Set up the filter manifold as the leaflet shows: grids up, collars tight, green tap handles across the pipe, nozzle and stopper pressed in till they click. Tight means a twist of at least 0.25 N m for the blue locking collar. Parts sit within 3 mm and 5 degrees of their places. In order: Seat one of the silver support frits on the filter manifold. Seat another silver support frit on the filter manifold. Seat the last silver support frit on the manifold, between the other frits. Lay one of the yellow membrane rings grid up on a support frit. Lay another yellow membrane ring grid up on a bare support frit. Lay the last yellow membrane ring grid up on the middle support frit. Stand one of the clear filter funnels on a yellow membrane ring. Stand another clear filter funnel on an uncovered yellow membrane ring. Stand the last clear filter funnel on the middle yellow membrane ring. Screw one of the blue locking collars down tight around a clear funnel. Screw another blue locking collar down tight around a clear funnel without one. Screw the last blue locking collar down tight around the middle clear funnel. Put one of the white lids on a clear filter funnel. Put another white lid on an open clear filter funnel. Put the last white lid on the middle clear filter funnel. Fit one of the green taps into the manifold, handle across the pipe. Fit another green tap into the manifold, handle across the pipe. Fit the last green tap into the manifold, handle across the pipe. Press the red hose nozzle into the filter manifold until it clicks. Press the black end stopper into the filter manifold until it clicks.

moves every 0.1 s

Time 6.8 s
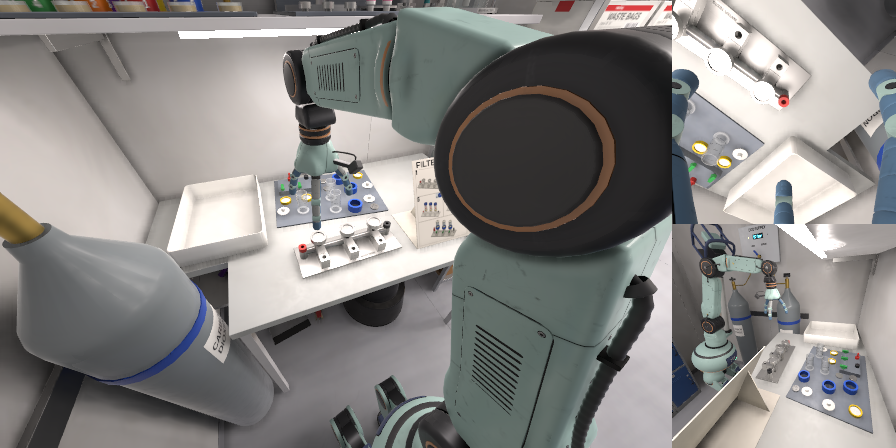C544 R491584355501600500413500451142t500418647i571541647m429541647e532515280

hold
hold
R500501500e500497500
Re500493501
Re499490501
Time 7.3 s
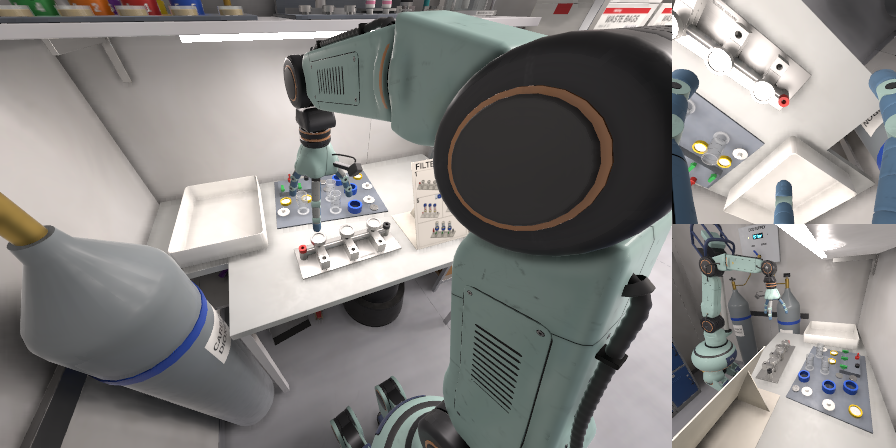C544 R491586355501600500413500451142t500418647i571541647m429541647e532516280

Re499487501
R500501500e499485502
Re499482502
R500501500e498480503
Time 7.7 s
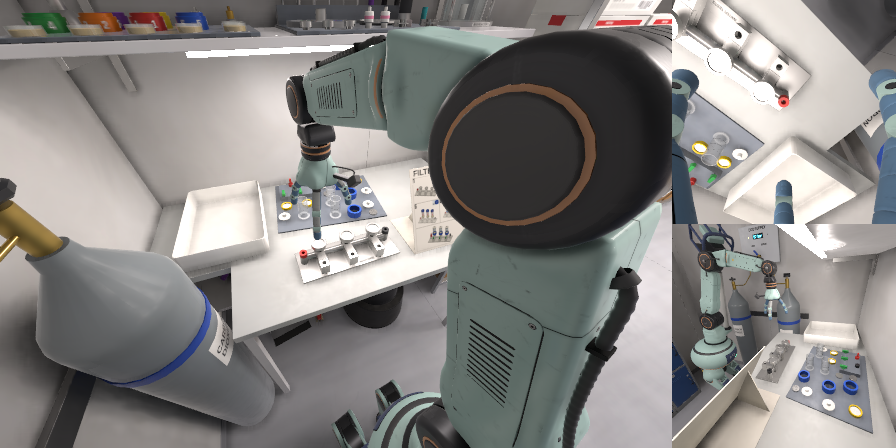C544 R491593356501600500413500451142t500418647i571541647m429541647e531517281

Re498479504
Re498478504
Re497478505
Re497477506
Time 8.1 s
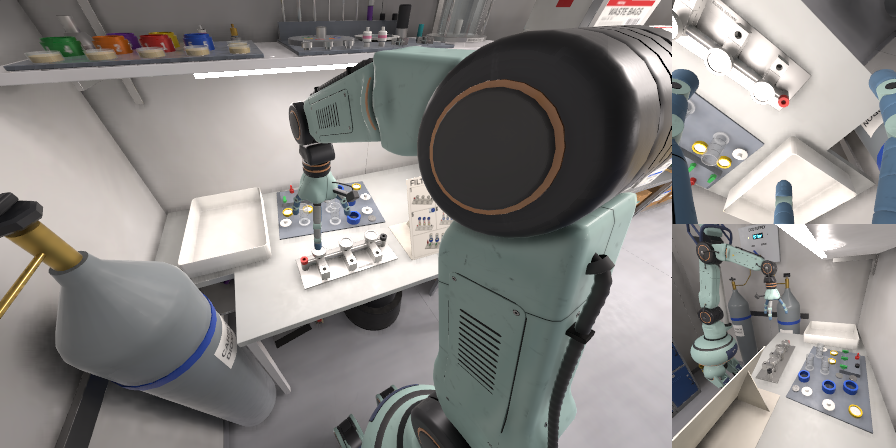C544 R491603356501600500413500451142t500418647i571541647m429541647e530517284

Re497478506
Re497481506
R500500500e497484505
R500499500e498487504
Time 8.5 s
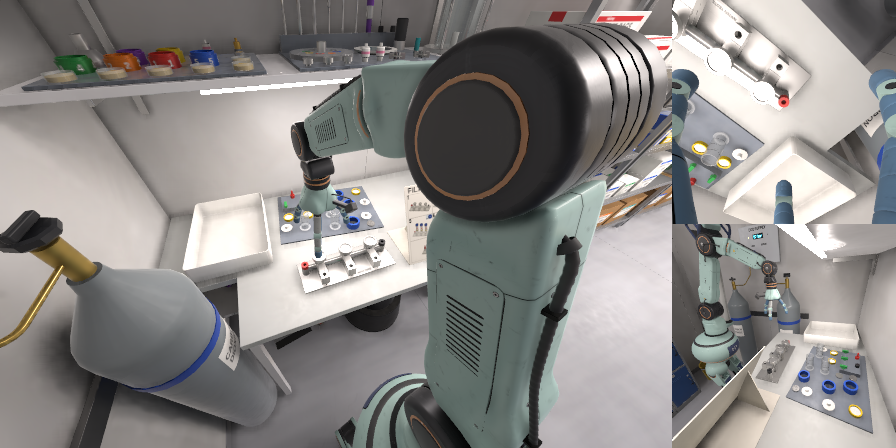C544 R490611357501600499413500451142t500418647i571541647m429541647e529516287

Re498489503
R500499500
hold
hold
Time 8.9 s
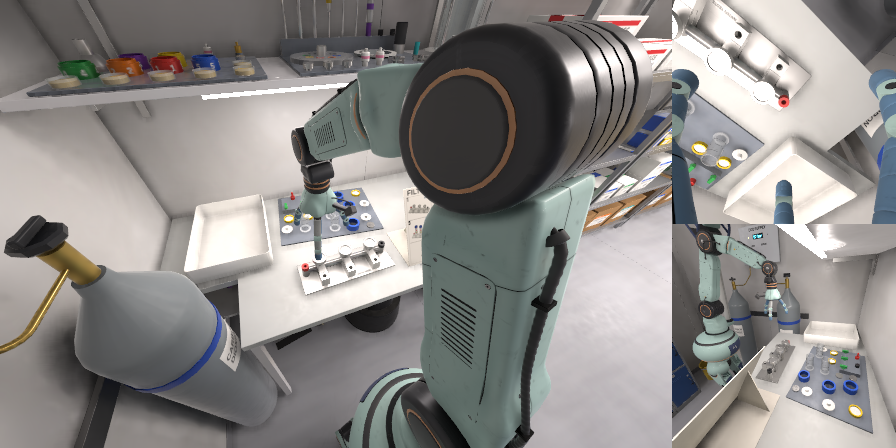C544 R490613357501600499413500451142t500418647i571541647m429541647e528515288

hold
hold
hold
hold
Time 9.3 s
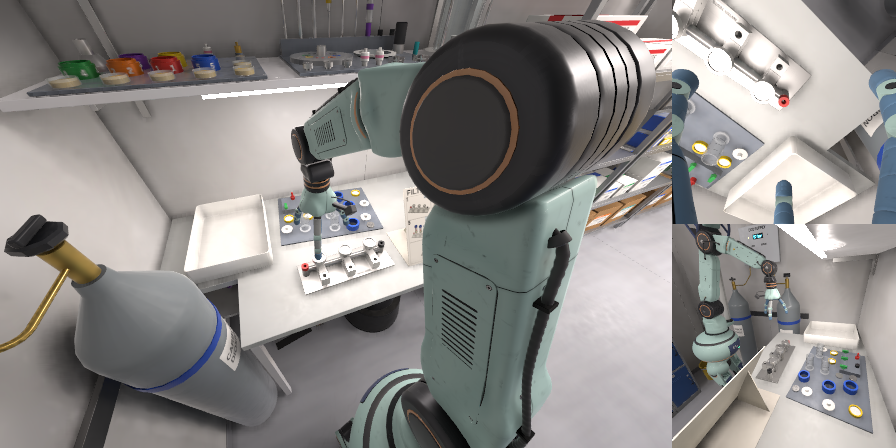C544 R490612357501600500413500451142t500418647i571541647m429541647e528515288

hold
hold
R500500500
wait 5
R503501501t500502500i498499500m502499500
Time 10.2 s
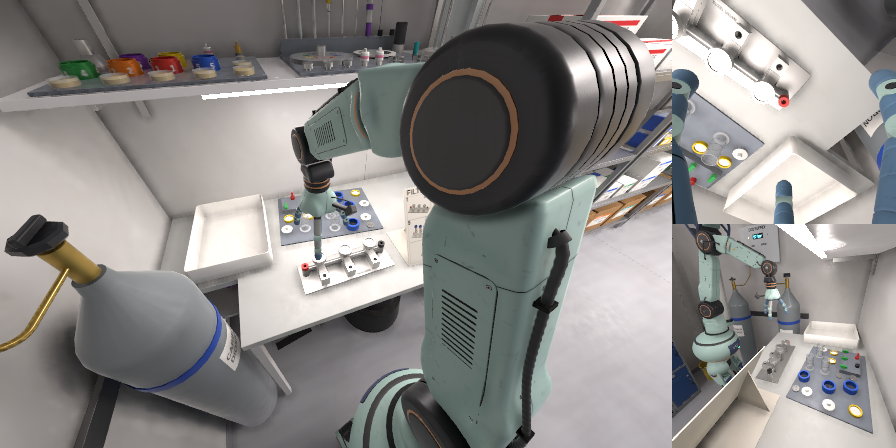C544 R490612357501600500413500451142t500418647i571541647m429541647e528515288

R507503502t500512500i490494500m510494500
R512505502500502500500i490494500m510494500
R515506503500504500500t500510499i491495499m509495499
R519508503500506500500t500507499i491495499m509495499
